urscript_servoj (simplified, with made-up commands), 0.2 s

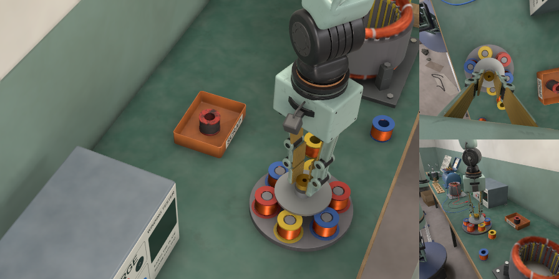R joints -48 40 128 -1 12 70, 424 441 97, 1 0 -100, 34 94 0, 30. Torso joints 146. Camera -368 262 1066, 61 29 -74, 42 -91 -1
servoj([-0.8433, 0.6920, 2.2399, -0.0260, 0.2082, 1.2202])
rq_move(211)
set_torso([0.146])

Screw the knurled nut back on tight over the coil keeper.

servoj([-0.8424, 0.6903, 2.2458, -0.0040, 0.1988, 1.5468])
rq_move(226)
